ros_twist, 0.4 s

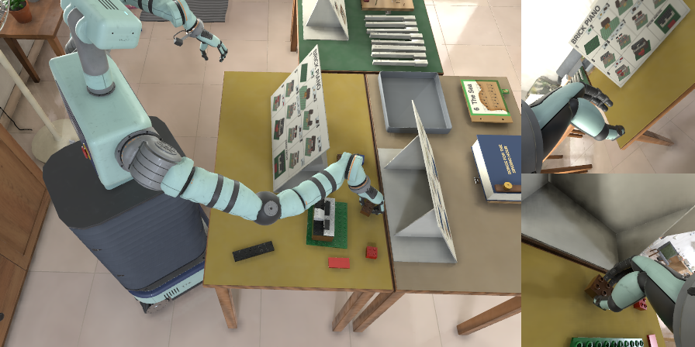R 610 -508 817, 0 0 -100, 47 -88 0, 27, tips 13 19 104, 18 59 105, 3 59 105. L 447 201 959, 0 0 -100, -82 57 0, 39, tips 12 -13 104, 18 -65 105, 3 -65 105. Base. Camera -3 -830 2014, 27 44 -86, 85 -53 0

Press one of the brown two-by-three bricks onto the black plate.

right_twist: {linear: {x: -0.068, y: -0.013, z: 0.057}, angular: {x: 0.01, y: 0.00, z: 0.96}}
right_gripper: {position: 0.013}
right_thumb: {thumb_x: 0.000, thumb_y: 0.000, thumb_z: 0.000}
right_index: {index_x: 0.000, index_y: 0.000, index_z: 0.000}
right_middle: {middle_x: 0.000, middle_y: 0.000, middle_z: 0.000}
left_twist: {linear: {x: 0.000, y: 0.000, z: 0.000}, angular: {x: 0.00, y: 0.00, z: 0.00}}
left_gripper: {position: 0.039}
left_thumb: {thumb_x: 0.000, thumb_y: 0.000, thumb_z: 0.000}
left_index: {index_x: 0.000, index_y: 0.000, index_z: 0.000}
left_middle: {middle_x: 0.000, middle_y: 0.000, middle_z: 0.000}
cmd_vel: {linear: {x: 0.000, y: 0.000}, angular: {z: 0.000}}
